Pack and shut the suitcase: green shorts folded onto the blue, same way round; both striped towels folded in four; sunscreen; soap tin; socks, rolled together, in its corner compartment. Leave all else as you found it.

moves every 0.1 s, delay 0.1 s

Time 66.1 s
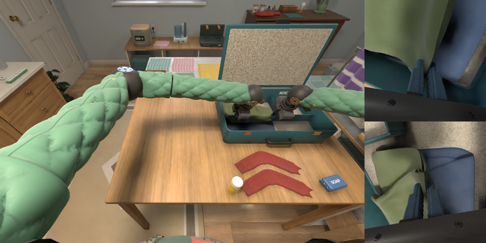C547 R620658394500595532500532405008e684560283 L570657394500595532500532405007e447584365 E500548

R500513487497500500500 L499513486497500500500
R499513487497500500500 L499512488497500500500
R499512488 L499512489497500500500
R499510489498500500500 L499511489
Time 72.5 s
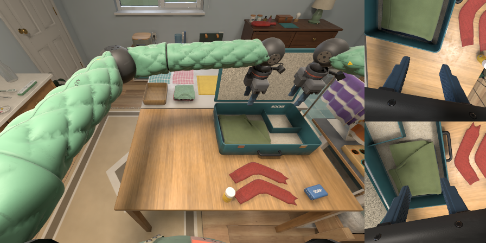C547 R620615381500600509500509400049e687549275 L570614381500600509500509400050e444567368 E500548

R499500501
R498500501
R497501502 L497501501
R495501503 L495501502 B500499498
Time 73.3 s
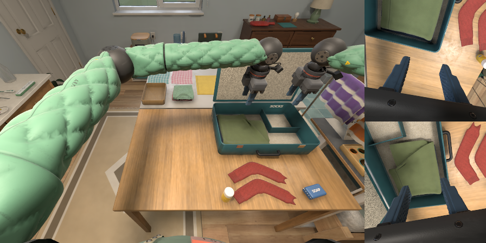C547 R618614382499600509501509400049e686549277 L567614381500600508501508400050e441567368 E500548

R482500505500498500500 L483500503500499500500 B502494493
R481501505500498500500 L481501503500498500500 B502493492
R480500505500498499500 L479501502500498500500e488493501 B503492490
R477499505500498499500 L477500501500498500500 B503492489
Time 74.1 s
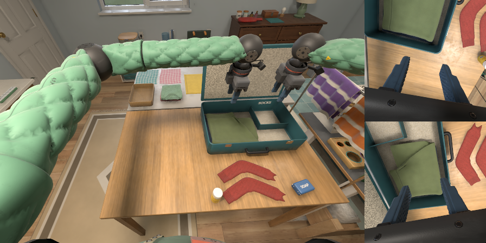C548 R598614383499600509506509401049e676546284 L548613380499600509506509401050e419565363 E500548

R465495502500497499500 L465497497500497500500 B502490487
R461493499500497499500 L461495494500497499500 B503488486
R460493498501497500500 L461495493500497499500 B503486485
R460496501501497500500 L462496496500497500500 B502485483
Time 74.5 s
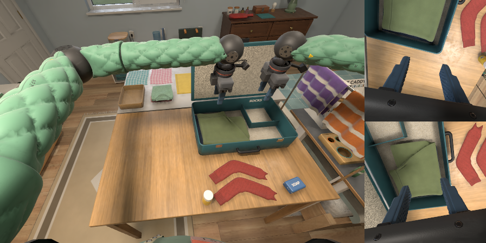C549 R581614381499600508510508401049e666543290 L531614376499600508510509401050e398565356 E500548

R462499504500497500500 L465499499500497500500 B502485483
R464501507499497500500e491501515 L466502501500497500500 B503484483
R463502508499496500500 L465503502499496500500 B504484482
R462502507500496500500 L464502501499496501500e499497500 B504484482
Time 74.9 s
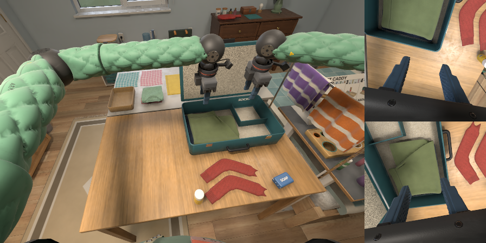C548 R566613384499600509515509402049e660541304 L516612376499600509515509402050e385566354 E500548

R460501504500496500500 L461501499500496501500 B504484482
R459499502500496501500 L461500495500496500500 B504484482
R457499501500497501500 L460500494500496500500 B504484481
R458499501500497500500e489504513 L460500495500497500500 B504484481
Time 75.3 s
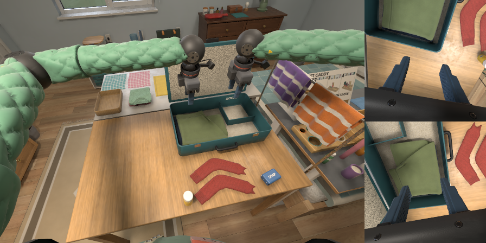C549 R549613386498600508521509403049e650540315 L500613375498600508521509403050e370565347 E500548

R458500501500496500500e488503513 L460500496500497500500 B504483481
R458501502500496500500e489506512 L459501496500496500500 B504483481
R460502501500496500500e489507511 L461502495500496500500 B505484481
R457501500500496500500e487506512 L459501494500496500500 B505483480
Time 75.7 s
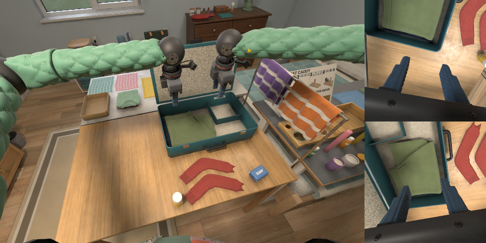C548 R532613387498600508526509404049e639539327 L484613373498600509526509404050e356565339 E500548

R459500500500496500500e489507510 L461501493499496500500 B504483481
R459500498500496500500e490507509 L461501492499496500500 B504483482
R460499497500496500500e488506509 L462500491500496500500 B504484482
R459499497501496500500e489505508 L462500491500496500500 B504484481
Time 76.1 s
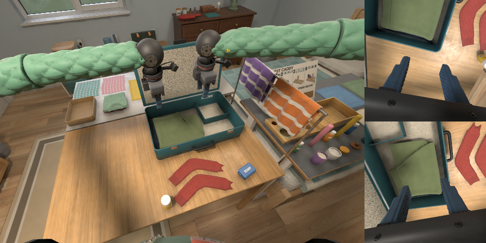C549 R515614387497600508532508406049e626539337 L467613370497600508532508406050e341565328 E500548

R459500497501497501500e490506507 L462501491500496500500 B504484481
R462500497500497501500 L464501492500497500500 B504485483
R464501496500496500500 L465501492500497500500 B504486484
R463501496500496500500 L465501491500497500500 B504486483
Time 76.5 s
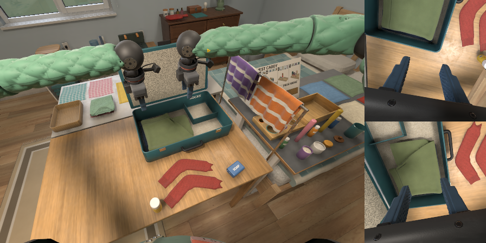C548 R498613386496600508537509408049e613538346 L452613367497600508537509408050e329564316 E500548

R465501496500497500500 L467501490500497500500 B503486483
R466500495500497500500 L469501490500496500500e499497499 B503486484
R468500494500497500500 L470501490500497500500e500494500 B504487485
R469500495500497500500 L471501490500497500500e500498500 B503487486
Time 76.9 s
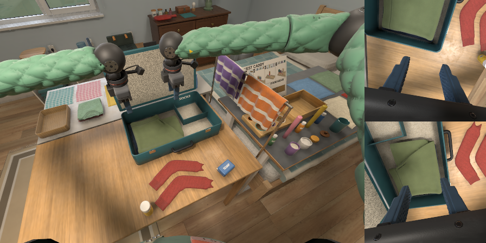C549 R484614384496600508542509410049e601539351 L438613363496600508542509410050e320564304 E500548

R470501495500497500500 L471501491499497500500e502500502 B503488487
R472500495500498500500 L474500491499498500500e503499504 B503489488
R474501495500498500500 L476501492500498500500e503500505 B503490488
R476501494500498500500 L477502492500498500500e502499505 B502490489
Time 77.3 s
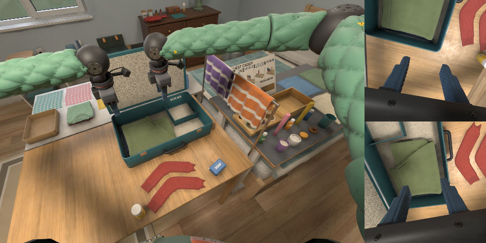C548 R471614383496600508546509411049e589539355 L427613359496600507545508411050e312562293 E500548

R478500495500498500500 L479502492500498500500 B502491490
R482499495500498500500 L483500491500498500500 B502493492
R484498493 L486498491500498500500 B502494493
R487498491501499501500 L488498489 B501495494
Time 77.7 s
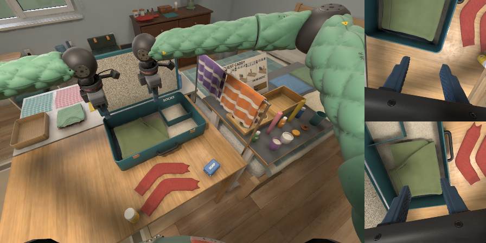C549 R464614379496600507548508413049e584539355 L420614355496600507548508413050e310560282 E500548

R490497491501498501500 L490497489501499500500 B500496494
R493496491 L493496489 B500496493
R496496491 L497496490501499501500 B501496494
R498497492e495509502 L499497492500499501500 B502496496
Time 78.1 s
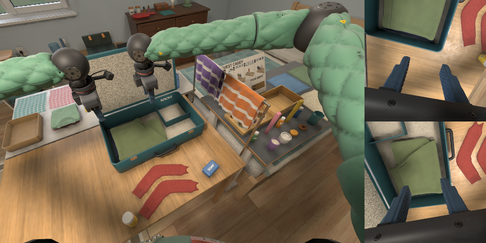C549 R462614374496600507550508414049e588538351 L419613348496600507550508414050e313559272 E500548

R499498495500499500500e494508502 L500498494
Re492512503
R497500497
hold
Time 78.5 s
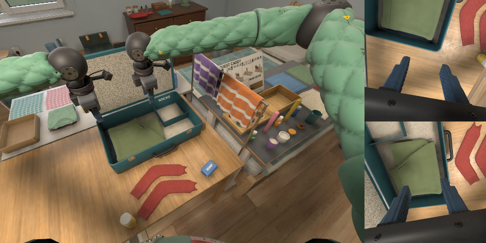C549 R462612373495600507551509414049e587535351 L418612346495600507550509414050e312558271 E500548

hold
hold
hold
hold
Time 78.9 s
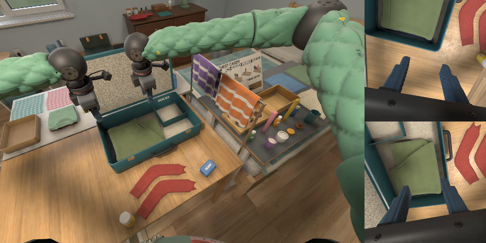C549 R460612374495600507551509414049e584536354 L417612348495600507550509414050e310559273 E500548

hold
hold
hold
hold
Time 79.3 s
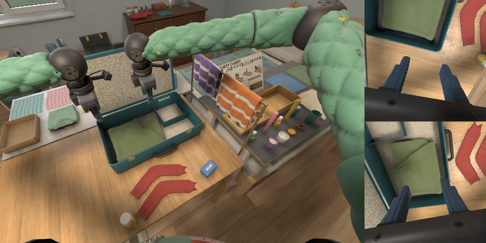C549 R461613373495600507551508414049e586536352 L418613348495600507551508414050e312559271 E500548

R501500497 L501500496 E493497
R501500498 E474488
E456478
E451475
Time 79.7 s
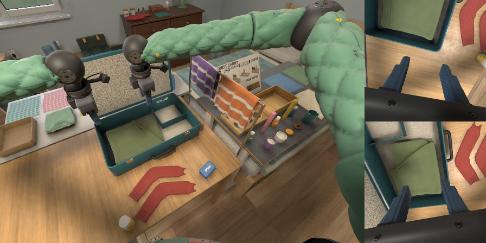C549 R457613371495600507554509416049e583537354 L414613344495600507553509416050e311559265 E498547

L497501500 E465482
hold
hold
R497501498
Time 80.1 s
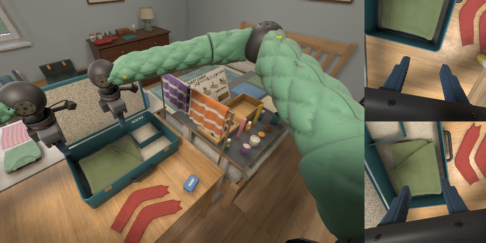C544 R432615362494600506567509426049e558539366 L394615328494600506567509426050e305561233 E488542

hold
hold
hold
R510495501500504500503 L509495505500503500500
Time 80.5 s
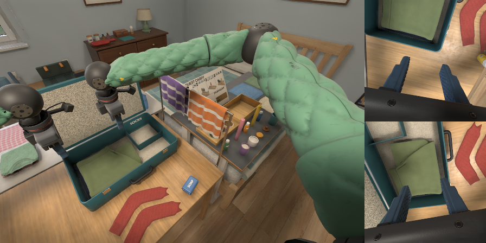C543 R431616362494600506568508427049e558539366 L394615327494600506567508426050e306561231 E488542

R521490504500507500500 L518491513499507500503
R528489507499509500500 L524489518499509500500
R528489506499509499500 L524488519499509500500
R527487506499510499500 L524488519499510499500
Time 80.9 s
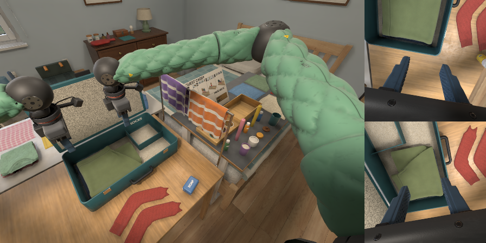C543 R440613364494600506561508421052e568537365 L401612333495600505561507421053e309562242 E488542

R527487506499510499500 L524488520499511499500
R528488507499511499500 L524489521500511499500e523502554
R529488508499512499503 L526489524500511499500e524499555
R529488508499511499500e527503495 L527489525499511499503
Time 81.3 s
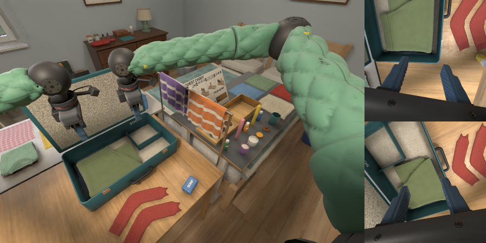C543 R452607368496600505548506412052e578535364 L411607342496600505547506412053e313561258 E488542

R530489509498512499504e530501494 L528489526499512499500
R531489508498512500500e528505494 L529489526499512499500
R532490507499512499506e530508493 L530491526499512499500
R533490507499513499500e529507492 L532490526499513499500
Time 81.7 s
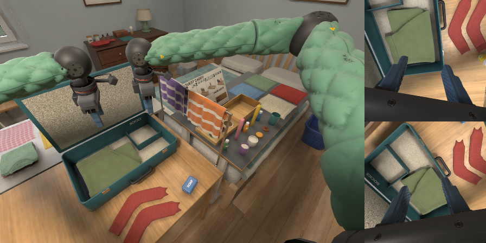C543 R466602372497600503531504405052e591532361 L423602354498600503531504405056e321558275 E488542

R532491506499513499500 L532491525499513500503
R533492506499513499500 L533493526499513500500
R533494505498513499500 L533495526499513499500
R532496505498514499500 L533497527500513499500
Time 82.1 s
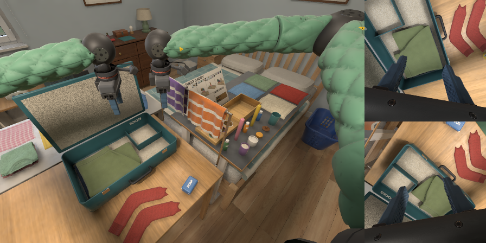C543 R481598376499600502511502401058e605530355 L438598367498600501511501401059e332556292 E488542

R531497505499514499503 L533498528500513499500
R531499505500514499500e526509489 L535499528500514499500
R530500504500514500500e526509488 L535500528500515499500
R530500502500515500500e527511487 L536501527500515500500
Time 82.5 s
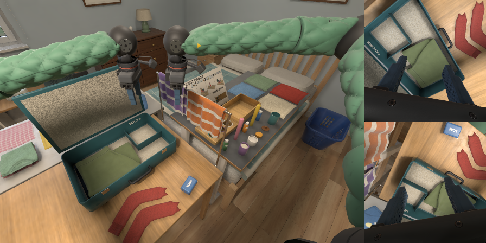C543 R495596379500600501490501400061e616530350 L452596380500600500490500400059e345556307 E488542

R531500501500515500500e527513486 L538501527501515500500
R530500501500515499500e527514486 L539500526501514500500
R529500501500514499500e525512486 L539499525501514500500
R528499500500514500500e524511485 L539499524501514499500
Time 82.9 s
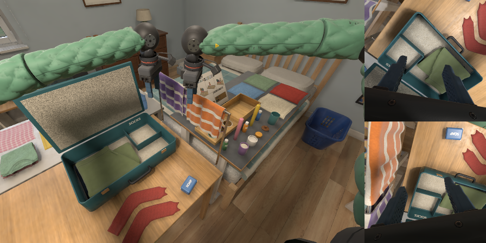C543 R509597381500600501468501405061e628531343 L468597392499600500468499405059e360555320 E488542

R528499500500514500500e523512485 L537500523501514499500
R526500500499513500500e521512486 L535500522501513500500
R524500501499513500500 L534499521500513500500
R522499502500513500500 L531499520500513500500
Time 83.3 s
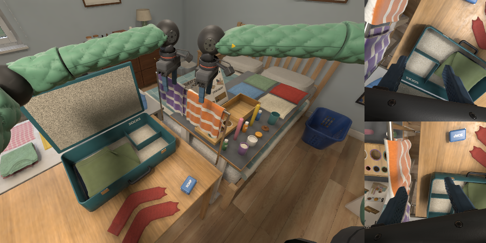C543 R522597382499600500449500414061e638533335 L485597404499600500449500414059e377554329 E488542

R520499502500512499500 L529500520501512499500
R518499503500512499500 L526500518501512499500
R516500504500511500500 L522500517501511500500e557502516
R515505505500508500500 L520505516501508500500e556505515
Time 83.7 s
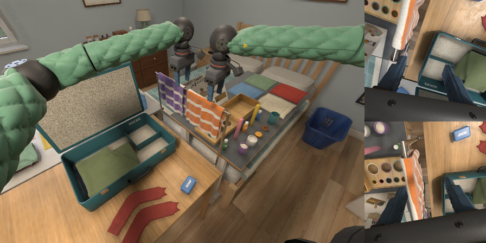C543 R531597384500600500433500425061e644534329 L498597413500600500433499425059e392554335 E488542

R513511506500505500500 L518511514501505500500e554509513
R511518506500504500500 L515520512500503499500
R509522505 L512522511500502499500
R504515502 L507515506
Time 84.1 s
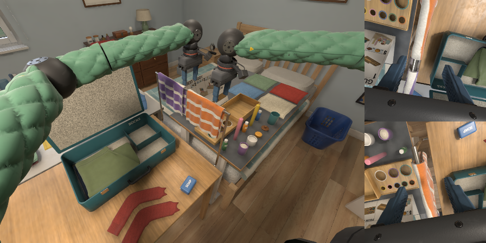C543 R538602387499600500426500432061e648537326 L506601420500600500427500432059e402554338 E488542

R499504499 L501503501
hold
hold
hold
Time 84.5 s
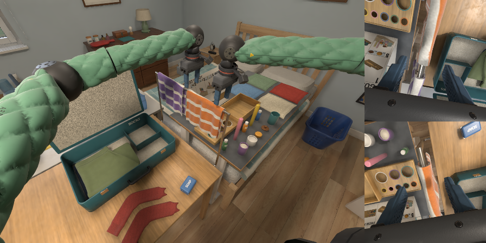C543 R539606387499600500426500433061e649539325 L508605421500600500426500433059e404556338 E488542

R499500499500501500500
R499503500500501500496 L501504499500500500497
R498509500 L501510499500500500497
R497514499500500499491 L500515498500500500496
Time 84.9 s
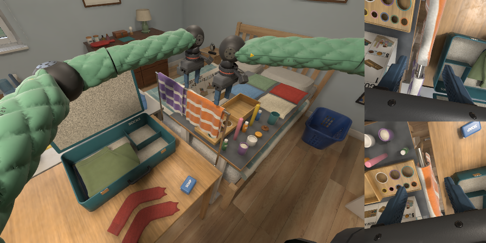C543 R540606388500600500426500433061e649539325 L508606422500600500426500433057e405557339 E488542

R496516499e495509507 L500518497
R496517499500500500496e496509506 L500519497500501500496
R497517499 L501518497
R498517499500500500497 L502518497500500500496
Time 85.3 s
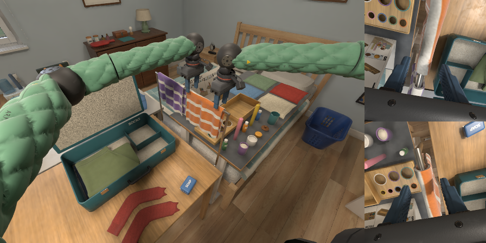C543 R539613388500600500426500433048e648541326 L509613421500600500426500433049e405561338 E488542

R498516499 L502516498
R498511499 L501511499
hold
L499501498
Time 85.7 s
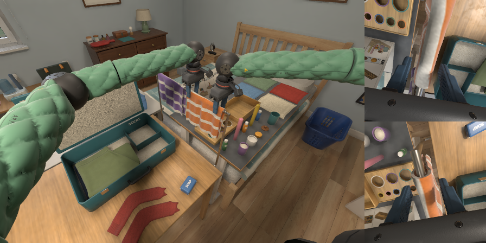C543 R539620388500600500426500433045e648544327 L510620421500600500426499433045e406565338 E488542

hold
hold
hold
hold
